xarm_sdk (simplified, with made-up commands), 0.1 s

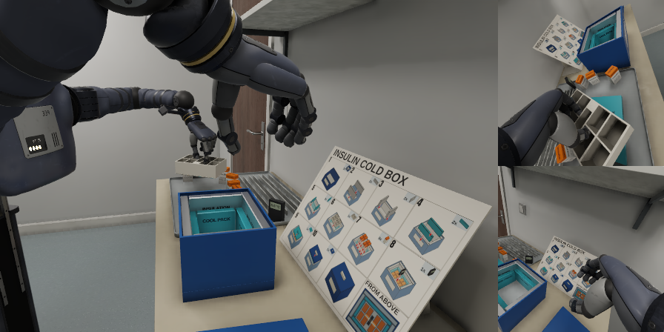R 685 -309 370, -5 47 -88, 78 57 26, 44, tips 15 17 124, 21 76 125, 4 76 125, -13 76 121, -27 79 109. L 428 326 161, 0 0 -100, -84 55 0, 12, tips 15 -29 124, 15 -66 125, 6 -45 63, -10 -42 56, -22 -41 51. Base. Camera 723 -670 435, -12 95 -27, 99 13 2
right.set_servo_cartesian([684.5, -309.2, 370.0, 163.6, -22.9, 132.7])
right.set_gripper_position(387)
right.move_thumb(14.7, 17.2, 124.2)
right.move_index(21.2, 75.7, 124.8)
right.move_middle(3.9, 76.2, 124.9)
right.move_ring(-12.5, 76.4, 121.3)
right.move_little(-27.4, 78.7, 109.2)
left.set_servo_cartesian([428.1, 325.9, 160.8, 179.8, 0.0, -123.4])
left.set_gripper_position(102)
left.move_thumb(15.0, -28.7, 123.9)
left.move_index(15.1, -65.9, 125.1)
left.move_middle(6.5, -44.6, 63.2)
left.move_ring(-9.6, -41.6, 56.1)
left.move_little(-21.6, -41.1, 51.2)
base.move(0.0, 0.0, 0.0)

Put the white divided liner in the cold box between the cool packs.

right.set_servo_cartesian([684.8, -309.5, 369.8, 163.6, -23.0, 132.8])
right.set_gripper_position(384)
right.move_thumb(14.7, 17.6, 123.6)
right.move_middle(4.0, 75.6, 124.9)
right.move_ring(-12.5, 76.7, 121.2)
right.move_little(-27.3, 79.0, 109.2)
left.set_servo_cartesian([448.4, 279.9, 177.0, 180.3, -0.2, -131.1])
left.set_gripper_position(0)
left.move_thumb(16.5, -41.9, 120.4)
left.move_index(17.2, -52.7, 121.7)
left.move_middle(6.5, -44.6, 63.1)
left.move_ring(-10.1, -42.6, 55.6)
left.move_little(-21.6, -42.0, 51.3)
base.move(-0.1, 0.0, 0.0)
